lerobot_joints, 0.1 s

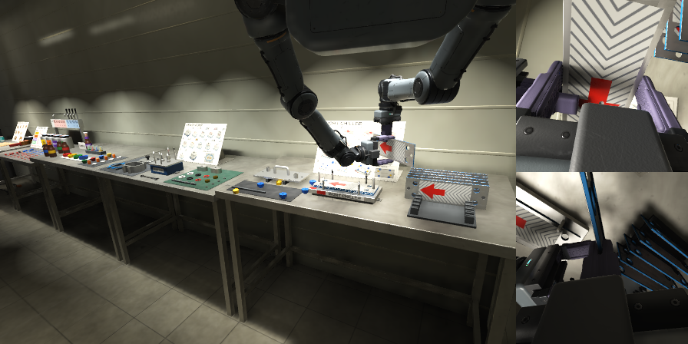R joints 35 -8 -13 56 10 -92 -24, 610 -107 228, 0 -1 -100, 49 -87 1, 3. L joints 33 -4 -55 25 -11 45 -73, 571 -120 193, 50 -87 1, 1 -1 -100, 89. Torso joints 715. Base. Camera -701 33 505, 90 31 -30, 30 -95 -8
{"right_j1.pos": 35.4, "right_j2.pos": -8.4, "right_j3.pos": -13.0, "right_j4.pos": 56.2, "right_j5.pos": 9.7, "right_j6.pos": -92.4, "right_j7.pos": -23.8, "right_grip.pos": 3, "left_j1.pos": 32.9, "left_j2.pos": -4.2, "left_j3.pos": -55.1, "left_j4.pos": 25.4, "left_j5.pos": -10.8, "left_j6.pos": 44.8, "left_j7.pos": -73.3, "left_grip.pos": 95, "t1.pos": 714.7, "forward.pos": 0.0, "left.pos": 0.0, "turn_left.pos": 0.0}

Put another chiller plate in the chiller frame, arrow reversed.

{"right_j1.pos": 35.4, "right_j2.pos": -8.4, "right_j3.pos": -13.1, "right_j4.pos": 56.3, "right_j5.pos": 9.7, "right_j6.pos": -92.6, "right_j7.pos": -23.8, "right_grip.pos": 15, "left_j1.pos": 32.9, "left_j2.pos": -4.2, "left_j3.pos": -55.1, "left_j4.pos": 25.3, "left_j5.pos": -10.9, "left_j6.pos": 44.7, "left_j7.pos": -73.2, "left_grip.pos": 86, "t1.pos": 714.7, "forward.pos": 0.0, "left.pos": 0.0, "turn_left.pos": 0.0}
